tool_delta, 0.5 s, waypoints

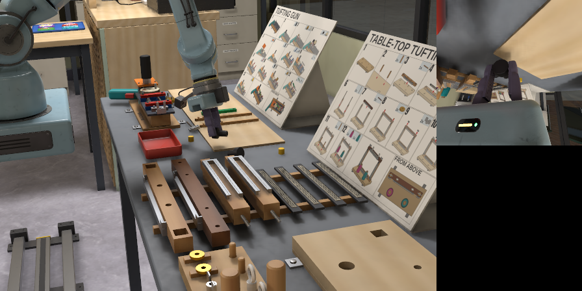R -19 424 1319, 20 94 -27, 40 17 90, 25. Base. Camera 1218, -1 33 94, 100 4 0

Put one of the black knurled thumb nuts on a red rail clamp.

R537523402496539492491 B500500500
